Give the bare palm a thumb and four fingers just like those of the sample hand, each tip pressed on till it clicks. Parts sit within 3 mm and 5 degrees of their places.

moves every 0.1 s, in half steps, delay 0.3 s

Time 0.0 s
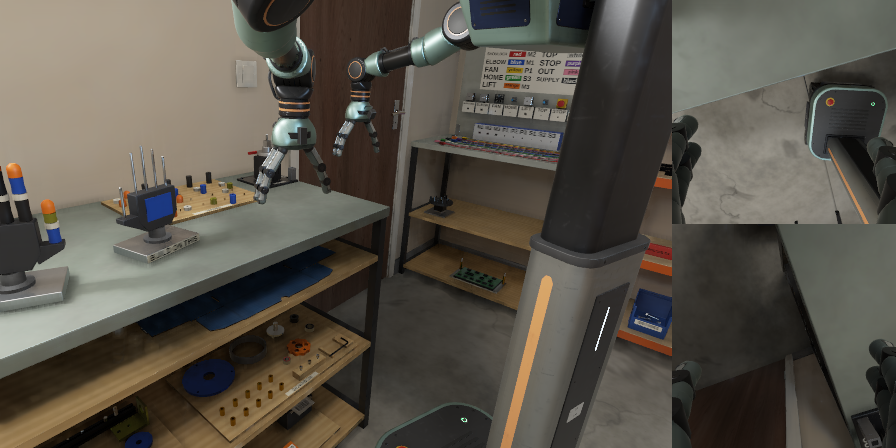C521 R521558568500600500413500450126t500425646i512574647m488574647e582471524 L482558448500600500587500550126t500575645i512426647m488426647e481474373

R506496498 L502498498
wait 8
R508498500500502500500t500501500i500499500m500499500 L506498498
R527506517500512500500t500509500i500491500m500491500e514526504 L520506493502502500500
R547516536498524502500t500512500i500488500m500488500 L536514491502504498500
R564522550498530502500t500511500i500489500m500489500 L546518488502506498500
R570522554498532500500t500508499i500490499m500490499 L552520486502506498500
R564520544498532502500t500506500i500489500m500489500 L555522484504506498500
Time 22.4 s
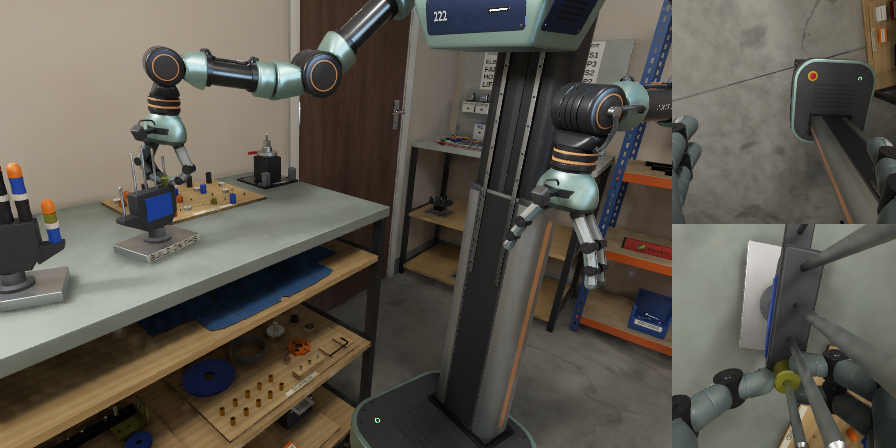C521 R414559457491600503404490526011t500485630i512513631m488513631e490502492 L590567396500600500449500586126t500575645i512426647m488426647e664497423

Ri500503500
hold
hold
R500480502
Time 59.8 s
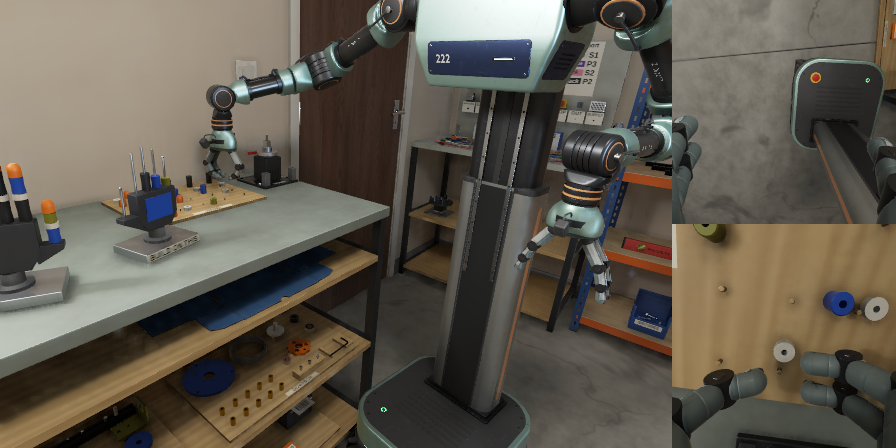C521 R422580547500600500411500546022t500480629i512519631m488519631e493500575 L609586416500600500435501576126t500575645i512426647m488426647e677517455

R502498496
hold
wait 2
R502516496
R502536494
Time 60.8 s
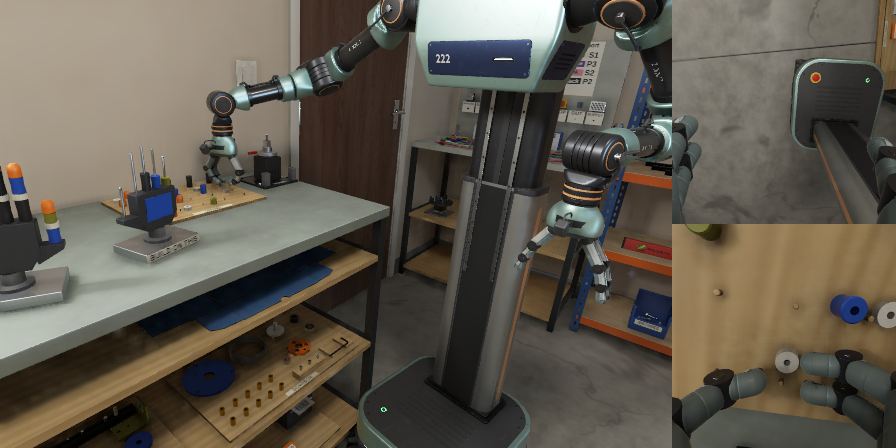C521 R422586546500600500411500546022t500480629i512519631m488519631e494506571 L609586416500600500435501576126t500575645i512426647m488426647e677517455

R502506500
hold
hold
Rt500505500i500496500m500496500
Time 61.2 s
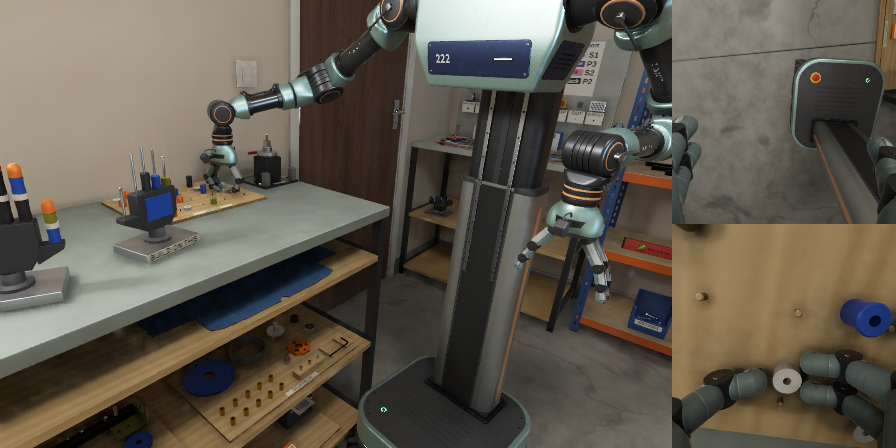C521 R422590546500600500411500546022t500480629i512519630m488519631e494510569 L609586416500600500435501576126t500575645i512426647m488426647e677517455

R504498502t500506500i500495500m500495500
Rm500495500
R502496500t500503500i500495500m500495500
R500480496t500503500i500495500m500495500
R500462490t500499500i500499500m500499500
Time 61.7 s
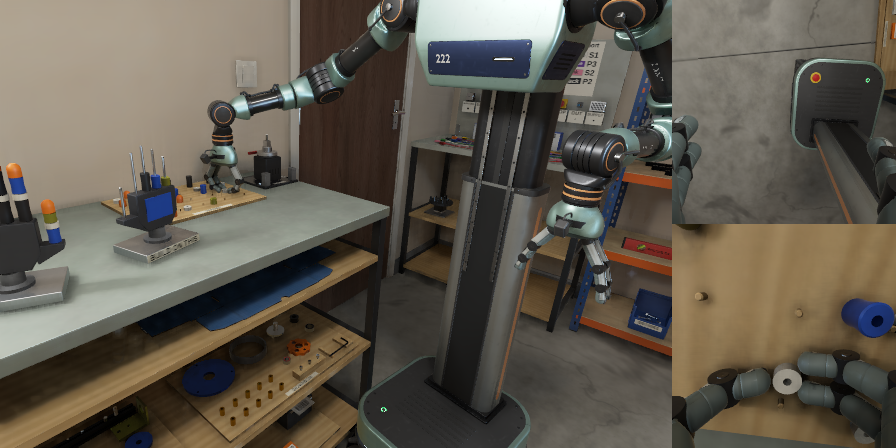C521 R422591546500600500411500546014t500484629i512516630m488515631e495509569 L609586416500600500435501576126t500575645i512426647m488426647e677517455

R497454472t500502497i500498498m500498498
R492454450500500502500t500505496i500496497m500496497
R489450430t500507496i500495497
R487446419502500502500t500507497i500494497m500494497
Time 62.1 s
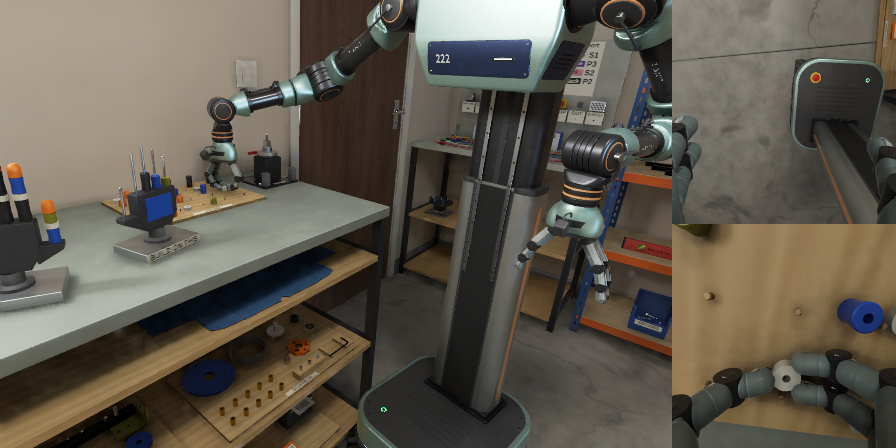C521 R422586545500600501411500546011t500484630i512514631m488513631e494507571 L609586416500600500435501576126t500575645i512426647m488426647e677517455

R485442411502500502500
R486440405502500504500
R486442405
R486442403502500502500
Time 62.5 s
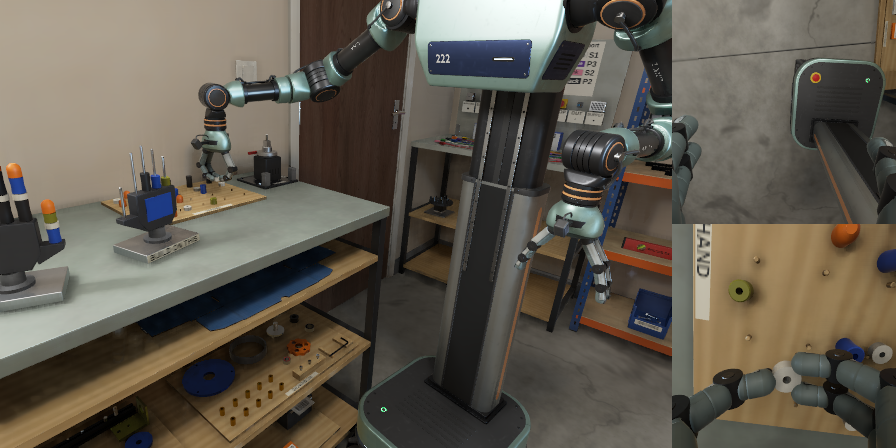C521 R419575530498600501411498546010t500486628i512513630m488512630e490511563 L609586416500600500435501576126t500575645i512426647m488426647e677517455

R488444405502500502500
R488444405502500504500
R488444405
R488444403
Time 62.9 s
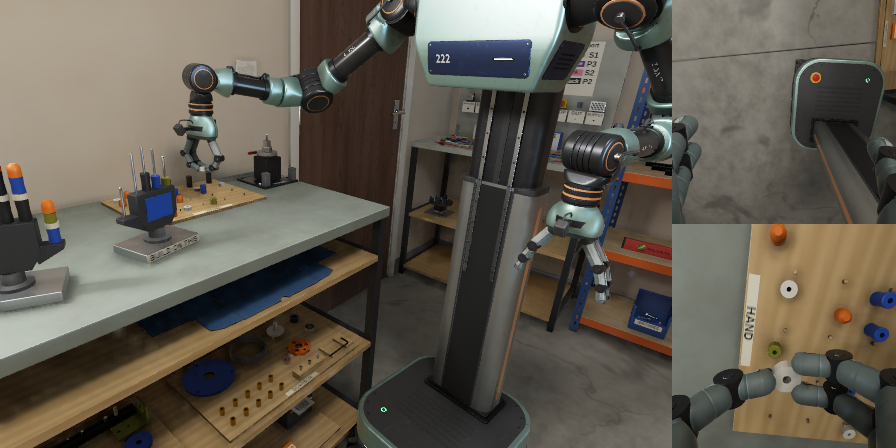C521 R416565513497600502411496546010t500486628i512513630m488512630e487515550 L609586416500600500435501576126t500575645i512426647m488426647e677517455

R490444402502500502500
R492444404502500504500
R492446406
R494446406
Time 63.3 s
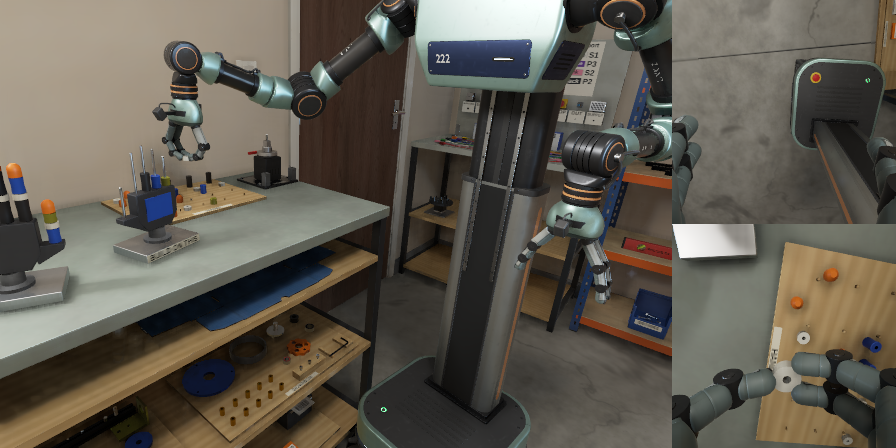C521 R413554493495600502412495546010t500486628i512513630m488512630e482516529 L609586416500600500435501576126t500575645i512426647m488426647e677517455

R494448402502500502500
R496452406502500504500
R495456412
R497462420
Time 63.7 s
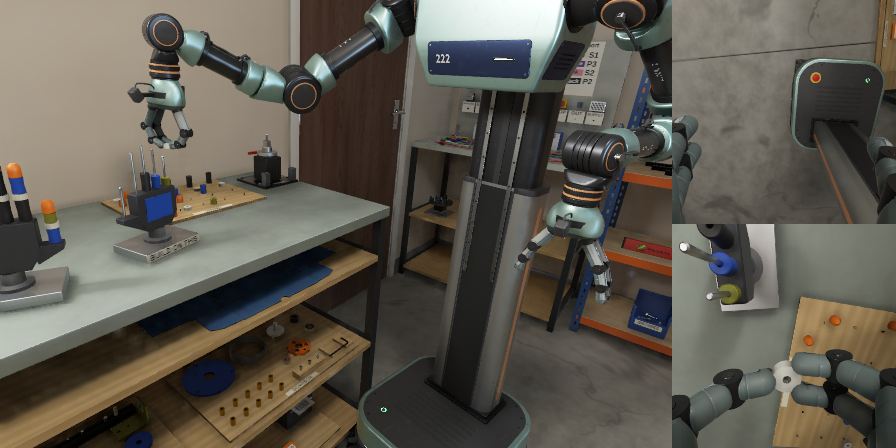C521 R410541469494600503412493546010t500486628i512513630m488512630e478508503 L609586416500600500435501576126t500575645i512426647m488426647e677517455

R499470434
R500480450
R501488474
hold
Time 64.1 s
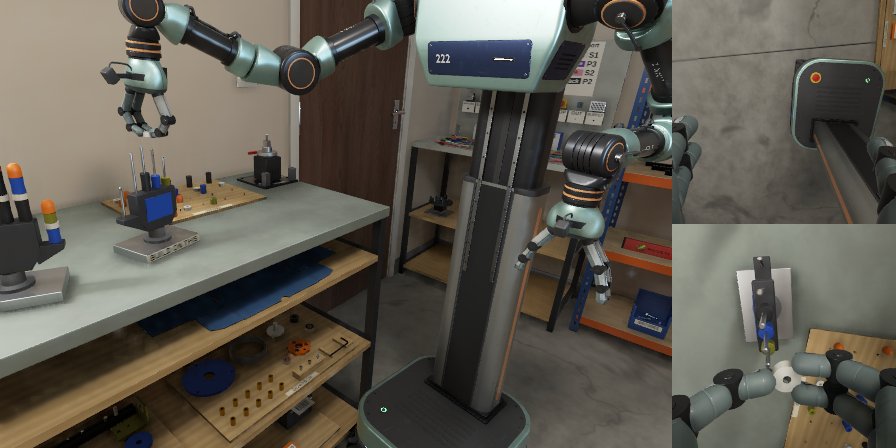C521 R409533451492600504412491546010t500486628i512513630m488512630e478496488 L609586415500600500435500576126t500575645i512426647m488426647e677516455

hold
hold
hold
hold
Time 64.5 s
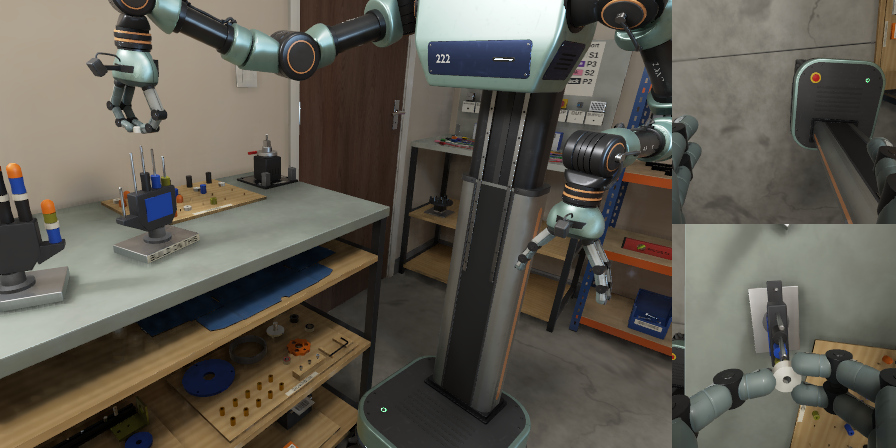C521 R409531446492600504412491546010t500486628i512513630m488512630e478493486 L610586415500600500435500576126t500575645i512426647m488426647e677516455

hold
R500498502
hold
hold
hold
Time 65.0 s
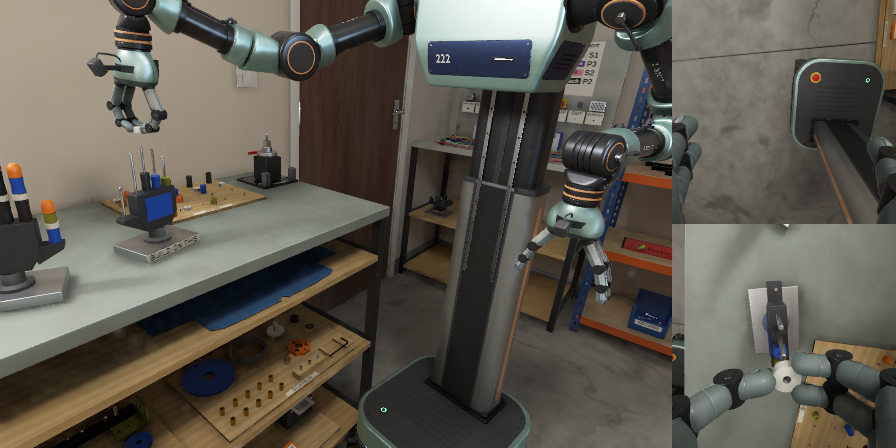C521 R408531446492600504412491546010t500486628i512513630m488512630e478493486 L610586416500600500435500576126t500575645i512426647m488426647e677516455

R502512502t500506498i500493496
R502524502
R504526502
R502520500
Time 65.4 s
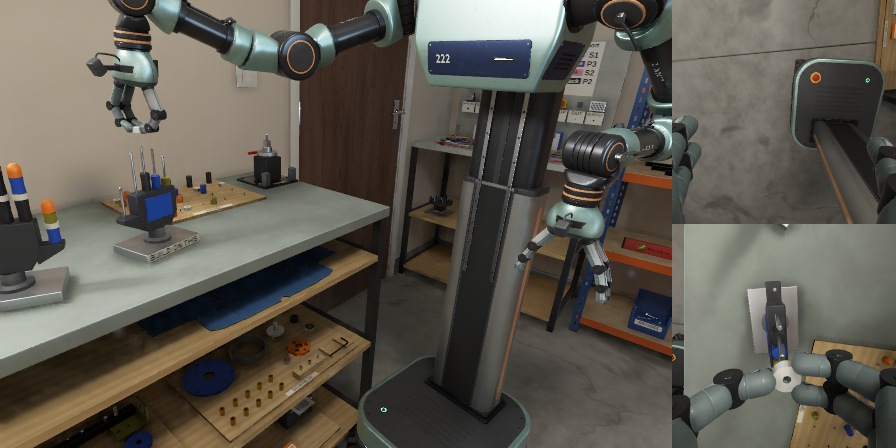C521 R408532446492600504412491546010t500486629i512513630m488512630e478493486 L610586416500600500435500576126t500575645i512426647m488426647e677516455

R502514500
R502510502
R502508502
R502508502
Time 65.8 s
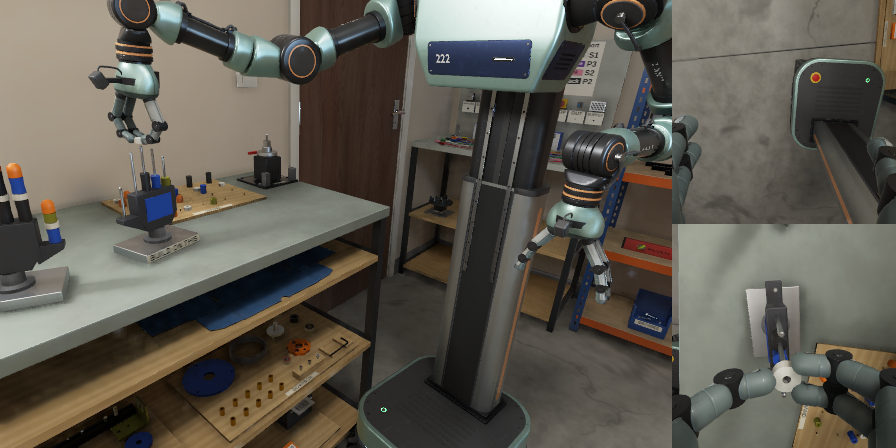C521 R408537446492600504412491546010t500486629i512513630m488512630e478495486 L609586416500600500435500576126t500575645i512426647m488426647e677516455

R502504502
hold
hold
hold
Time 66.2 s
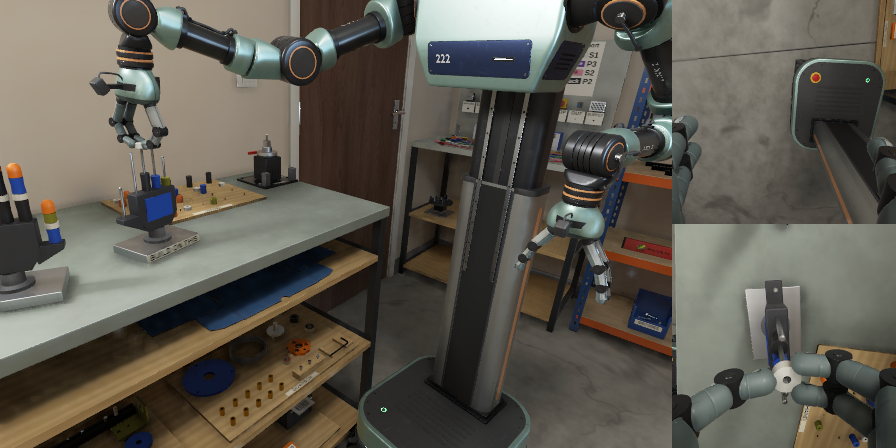C521 R408539446492600504412491546009t500486629i512513630m488512630e479496487 L609586416500600500435500576126t500575645i512426647m488426647e677516455

hold
R502516502
R502534502
R502544502
R502542502
R502536500500500502500
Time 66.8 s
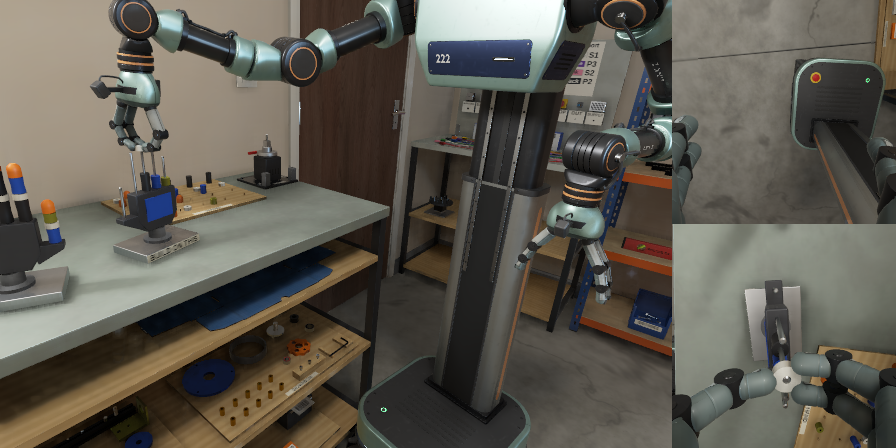C521 R408543446492600504412491546009t500486629i512513630m488512630e479497487 L610586416500600500435500576126t500575645i512426647m488426647e677516455

R502526500
R502510502
hold
R502498502
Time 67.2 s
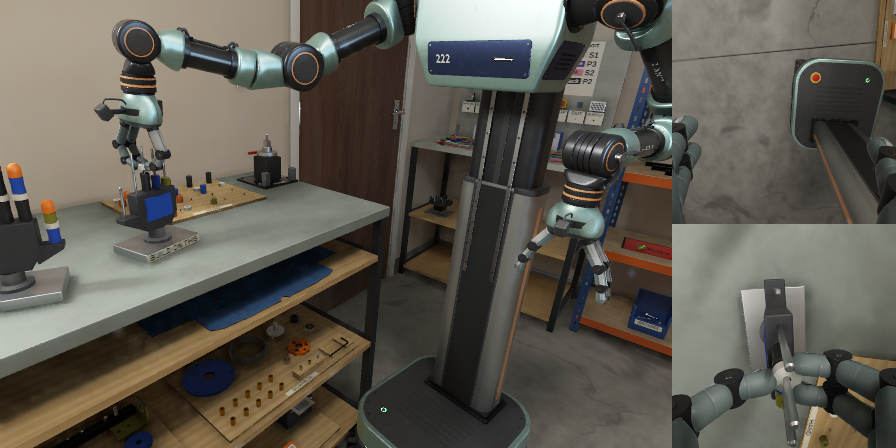C521 R408551446492600504412491546009t500486629i512513630m488512630e480499487 L609586416500600500435500576126t500575645i512426647m488426647e677516455

hold
Rt500504499i500495497m500495498
Rt500501499i500498499m500498499
Rt500499500i500501500m500501500
Rt500498500i500502500m500502500
Rt500497500i500504500m500504500
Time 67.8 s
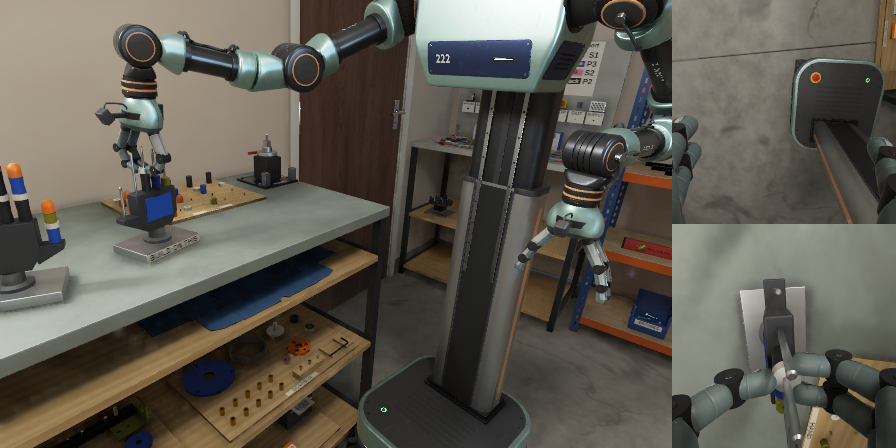C521 R408551446491600504412490546009t500486629i512513630m488512631e480499487 L610586416500600500435500576126t500575645i512426647m488426647e677516455

Rt500496500i500505500m500505500
hold
Rm500503500
hold
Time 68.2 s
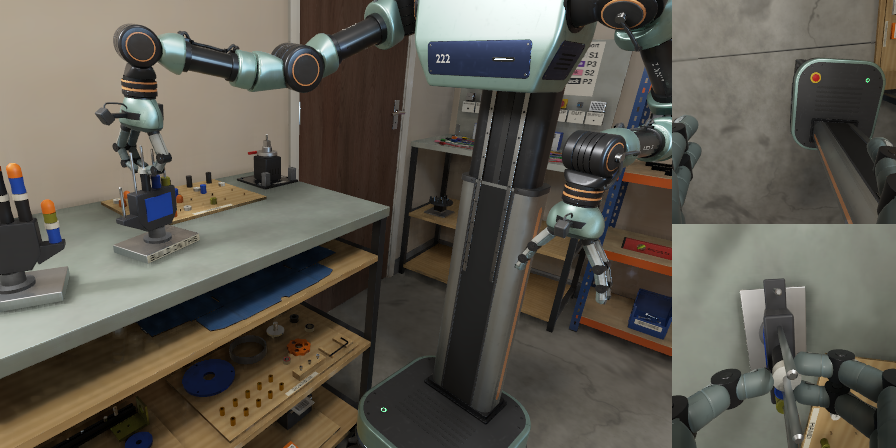C521 R408551446491600504412490546015t500483629i512516631m488515631e480499487 L610586416500600500435500576126t500575645i512426647m488426647e677516455

hold
R502492502
R502470502
R502446502
R508440508
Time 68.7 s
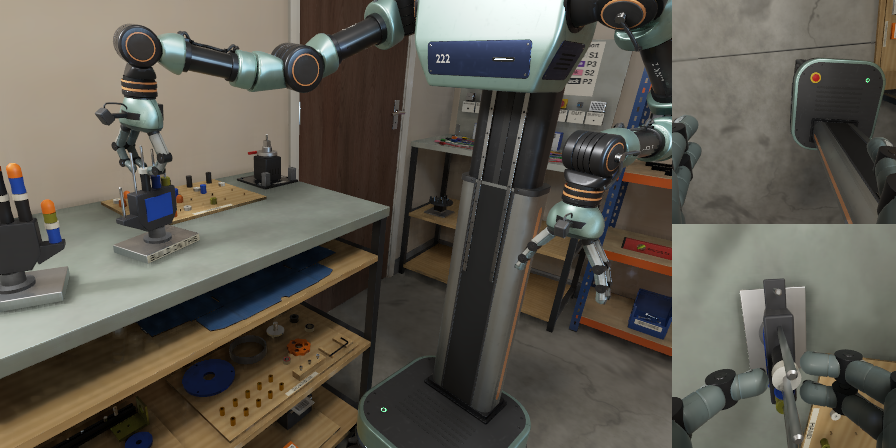C521 R408551446491600504412490546021t500481629i512519631m488518631e480499487 L609586416500600500435500576126t500575645i512426647m488426647e677516455

R513450521502498500500
R518472545502488500500t500499501
R519492567500480498500
R514510591500474498500
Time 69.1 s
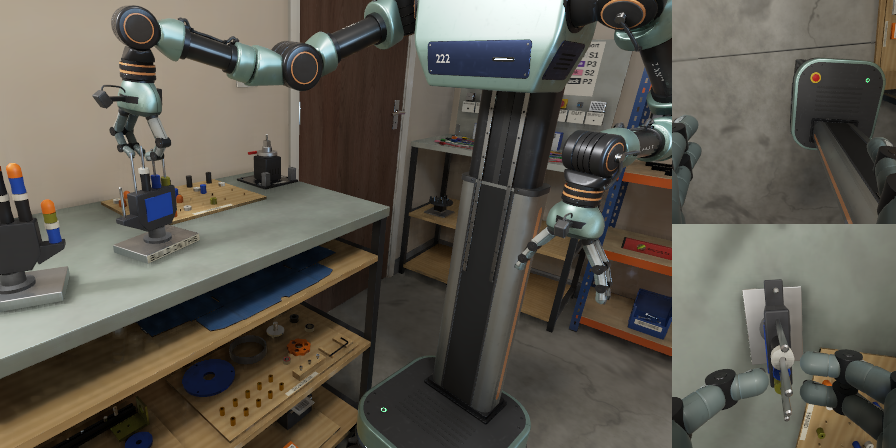C521 R409541447491600504412490546021t500481629i512519631m488519631e480500488 L609586416500600500435500576126t500575645i512426647m488426647e677516455

R504520600500472498500
R496528606500472500500
R492532606500474500500
R492532604500478500500
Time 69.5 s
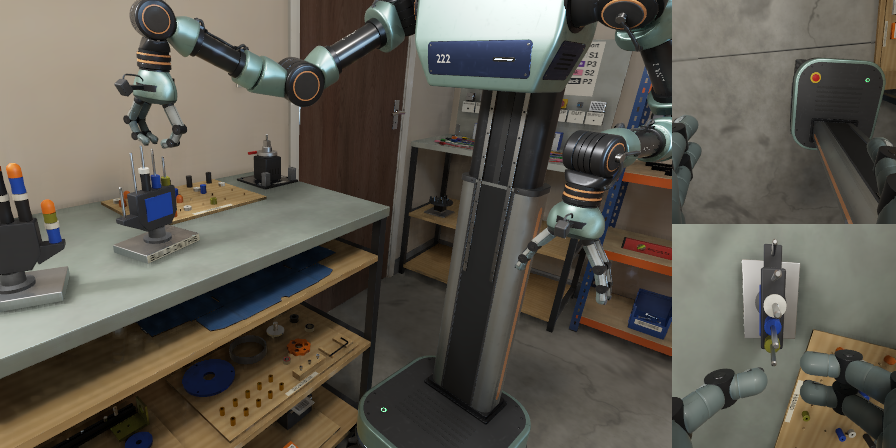C521 R412541462491600503406490532022t500480630i512519631m488519631e480511503 L610586416500600500435500576126t500575645i512426647m488426647e677516455

R490532606500480498500
R490532608500480498500
R492532606500480500500
R492532606500482500500
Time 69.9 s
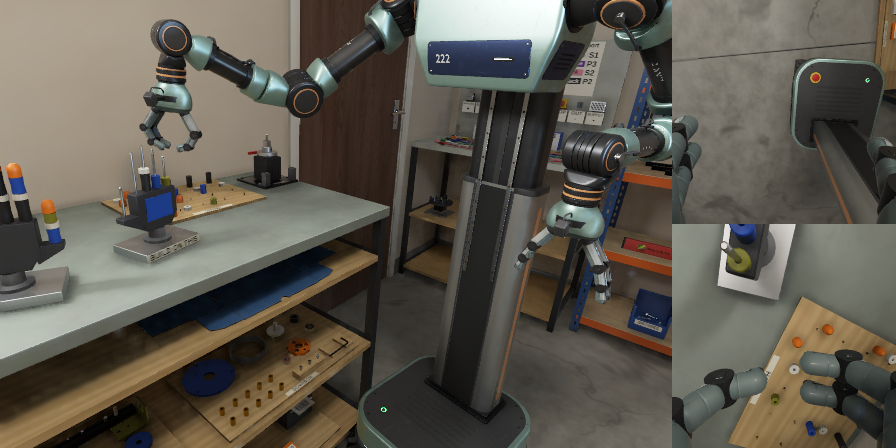C521 R410548484490599501402490515022t500480630i512519631m488519631e481515524 L609586416500600500435500576126t500575645i512426647m488426647e677517455

R492530608500482500500
R492528606500484500500
R494528606500484500500
R494530608500484500500
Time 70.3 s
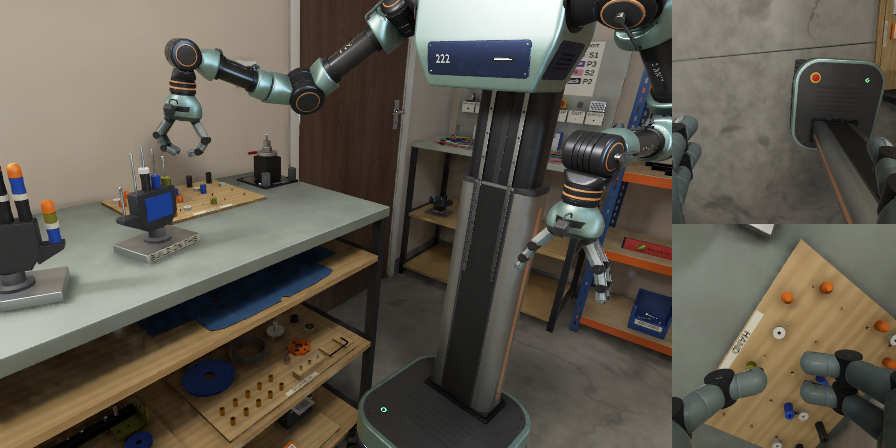C521 R408555507491600500400491501022t500480630i512519631m488519631e482512545 L609586416500600500435500576126t500575645i512426647m488426647e677517455

R494530606500486500500
R494530604500486500500
R494530606500486502500
R494530604500488502500
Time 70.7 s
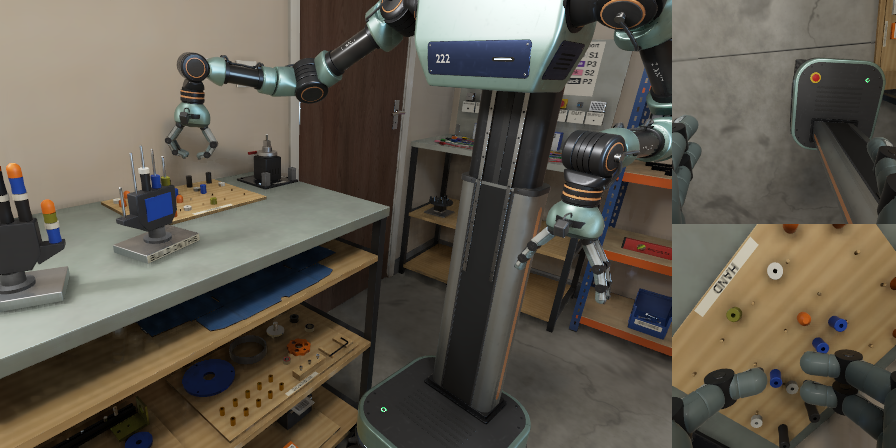C521 R406562529491600499401491489022t500480630i512519631m488519631e485505561 L609586416500600500435500576126t500575645i512426647m488426647e677517455

R494530604500490500500
R494528596500490500500
R495522582
R497518566502496500500
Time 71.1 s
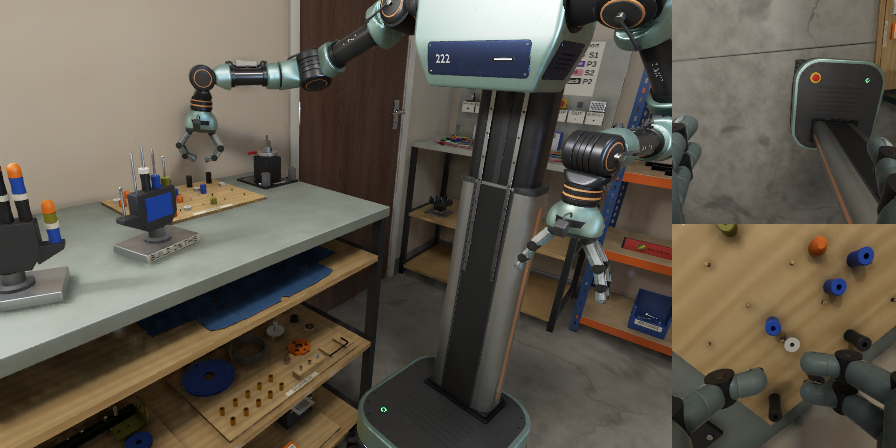C521 R404569551491600498403491480022t500480630i512519631m488519631e487499569 L609586416500600500435500576126t500575645i512426647m488426647e677517455

R498514550
R501508528
hold
hold
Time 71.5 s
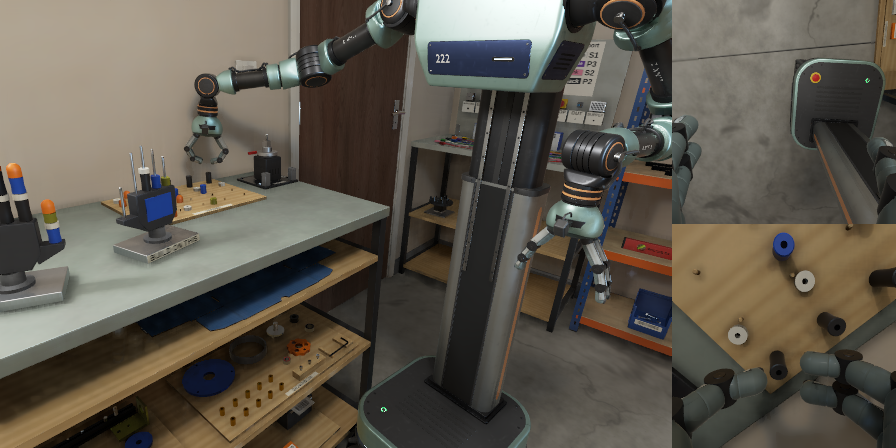C521 R403574568491600498404491475022t500480630i512519631m488519631e485498568 L609586416500600500435501576126t500575645i512426647m488426647e677517455

hold
hold
hold
R500496498
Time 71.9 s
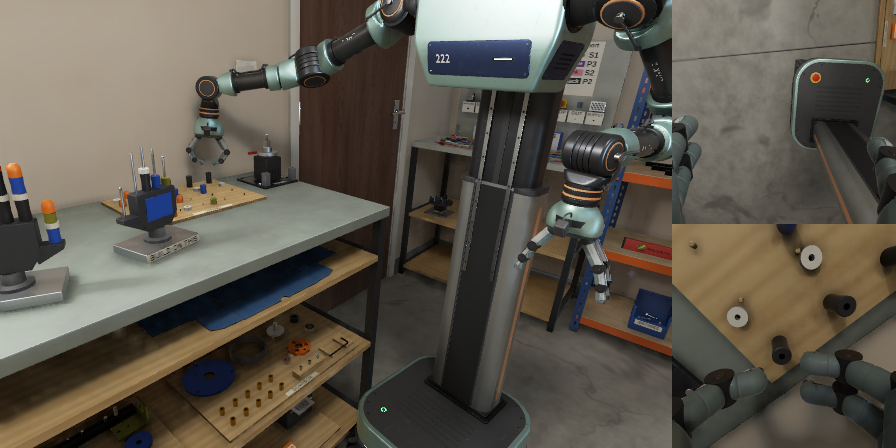C521 R403575570491600498404491475022t500480630i512519631m488519631e485499568 L609586416500600500435501576126t500575645i512426647m488426647e677517455

hold
hold
hold
R502518498500500502500
R502538498
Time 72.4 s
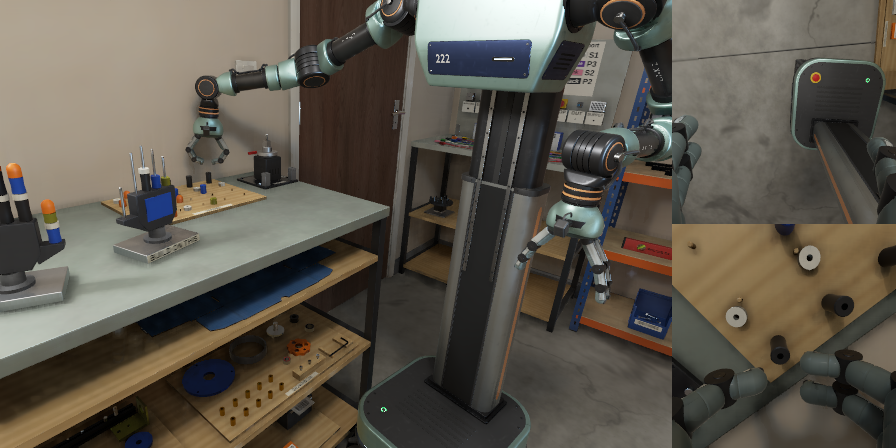C521 R402575570491600498404491475022t500480630i512519631m488519631e485499567 L609586416500600500435501576126t500575645i512426647m488426647e677517455

R502544498
R502536498
R502524498
R502514500
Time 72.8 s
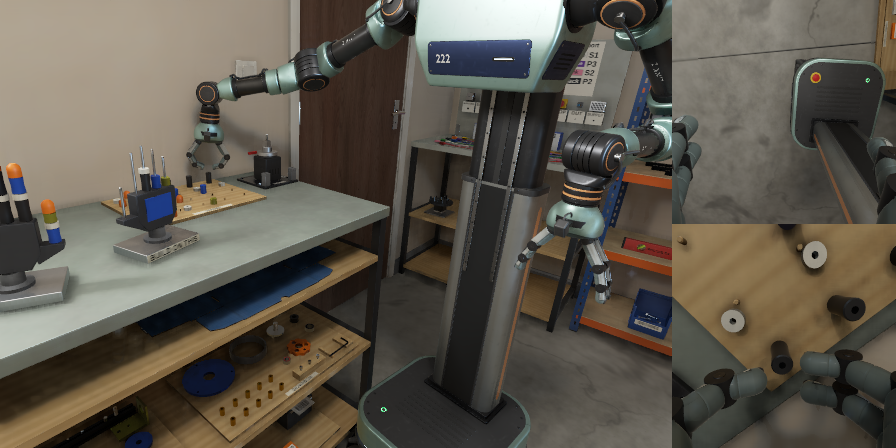C521 R402581570491600498404490475022t500480630i512519631m488519631e484502564 L609586416500600500435501576126t500575645i512426647m488426647e677517455

R502506500
hold
hold
Rt500505500i500496500m500496500
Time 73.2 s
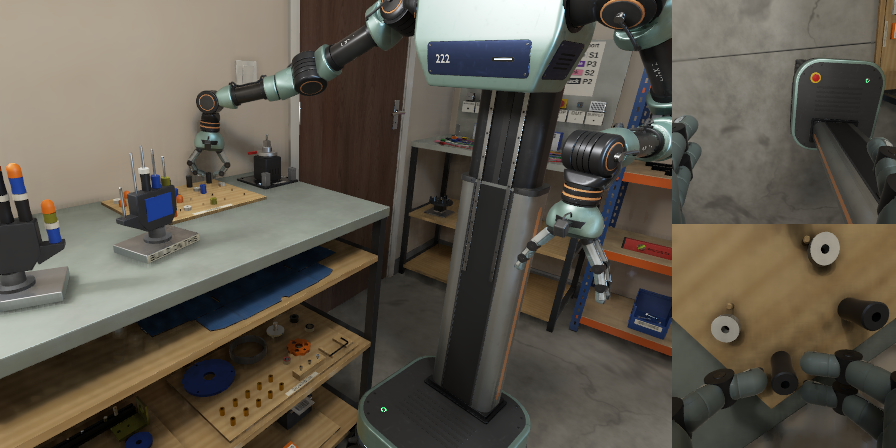C521 R402585570491600498404490475022t500480630i512519631m488519631e483503561 L609586416500600500435500576126t500575645i512426647m488426647e677517455

Rt500506500i500495500m500495500
Ri500495500m500495500
Rt500504500i500495500m500495500
Ri500495500m500495500
Rt500498499i500495500m500498500
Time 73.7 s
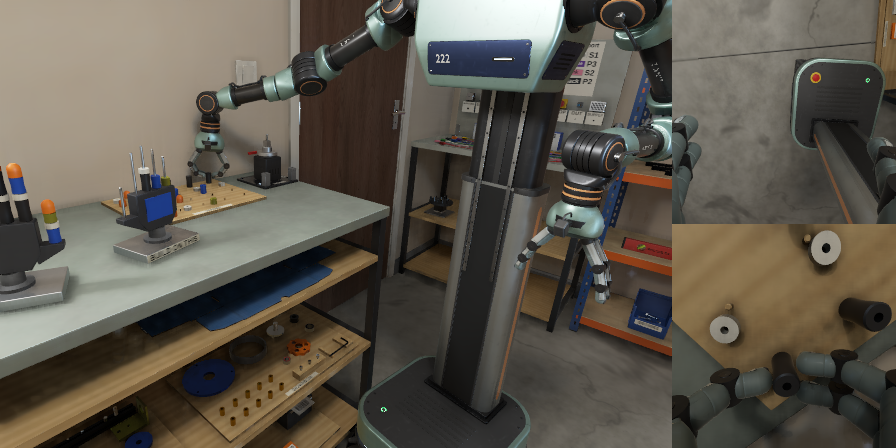C521 R402585570490600498404490475013t500485630i512515631m488514631e483503561 L609586416500600500435501576126t500575645i512426647m488426647e677517455

Rt500500499i500500499
Rt500503497i500499498m500498498
Rt500507496i500497498m500496497
Rt500506497
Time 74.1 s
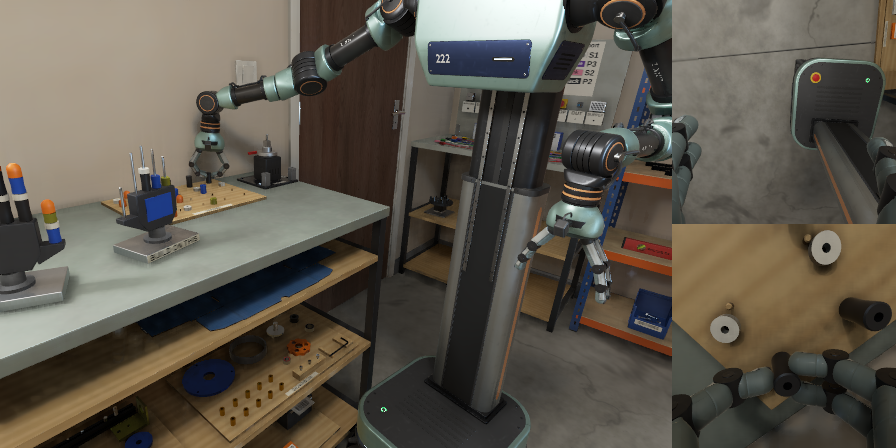C521 R402585570490600498404490475010t500484630i512511631m488512631e483503561 L609586416500600500435501576126t500575645i512426647m488426647e677517455

hold
hold
R502494500i500496498m500496498
R502480496
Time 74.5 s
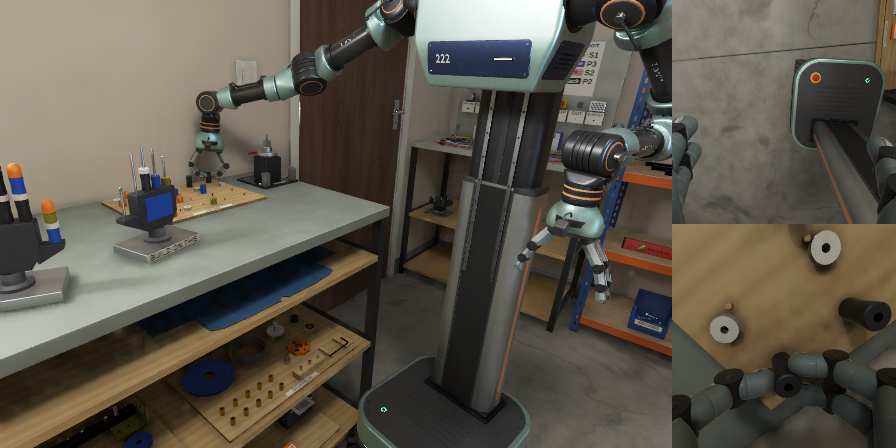C521 R402585570490600498404490475008t500486629i512511630m488511630e483503561 L609586416500600500435501576126t500575645i512426647m488426647e677517455

R502464490
R503460470500506500500
R506462448500512500500
R507460426498518500500
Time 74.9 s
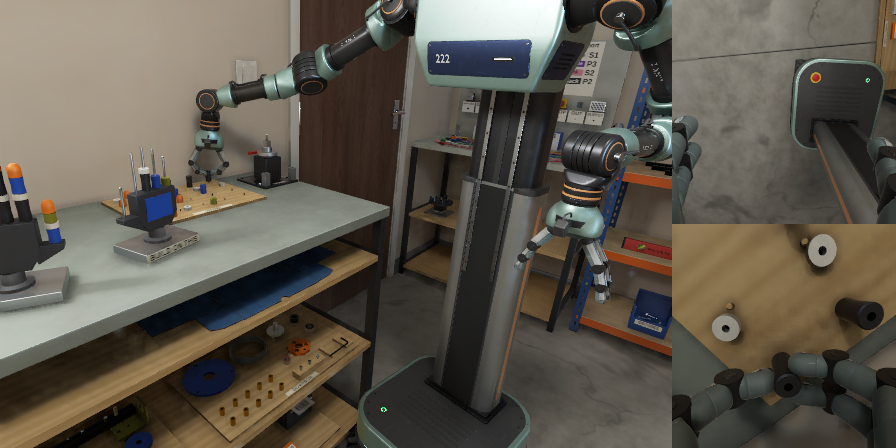C521 R402582569490599498404490475008t500486629i512511630m488511630e485502563 L609586416500600500435501576126t500575645i512426647m488426647e677517455

R505456412498522500500
R506454404500524500500
R506456400500524500500
R506454398498524500500
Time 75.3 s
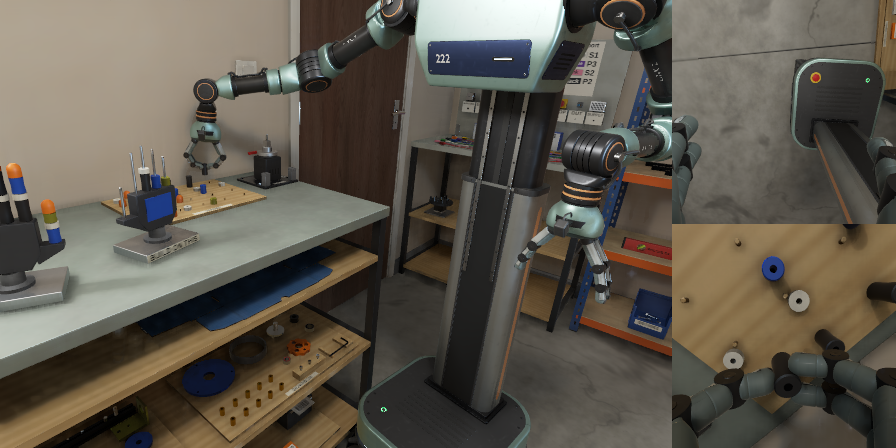C521 R403574555490599499401490487008t500486629i512511630m488511630e486502567 L609586416500600500435501576126t500575645i512426647m488426647e677517455

R506454398498522498500
R506456400500522498500
R506456398500520500500
R506456398500520500500
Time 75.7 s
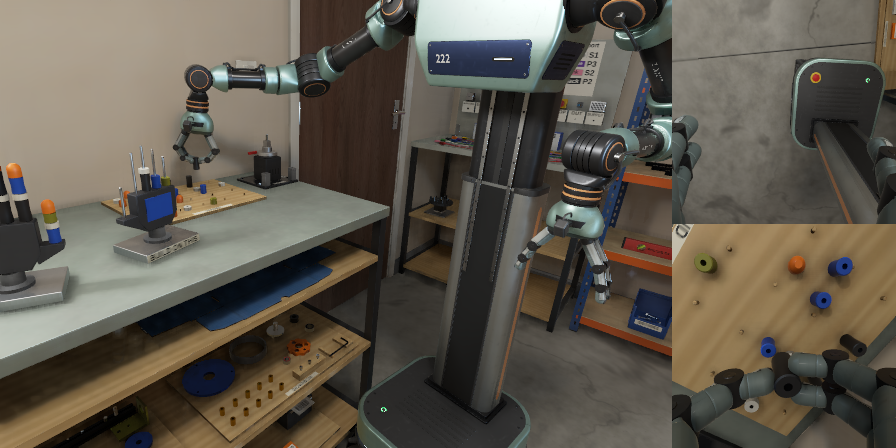C521 R404566537490599500401490502008t500486629i512511630m488511630e485504563 L609586416500600500435501576126t500575645i512426647m488426647e677517455

R506454398500518500500
R508456400500518500500
R508456400500516500500
R508454400500516500500
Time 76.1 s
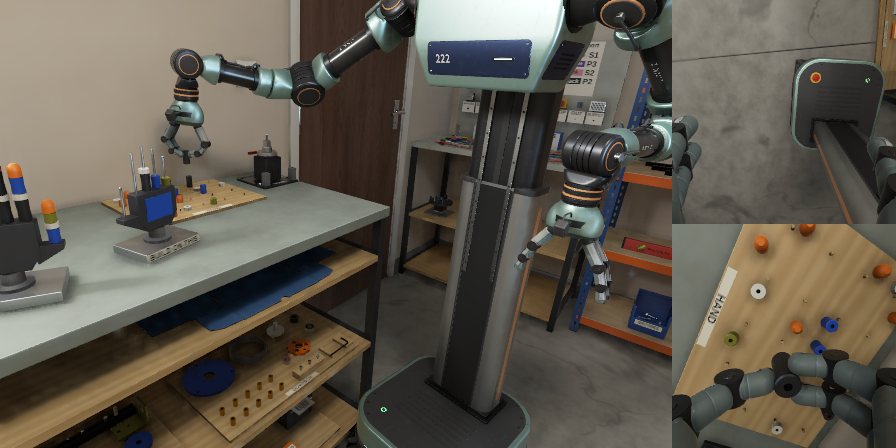C521 R404556513491600502402490518008t500486629i512511630m488511630e481511545 L609586416500600500435501576126t500575645i512426647m488426647e677517455

R508454400500516500500
R508454400500516500500
R508454402500514500500
R510454402500512500500
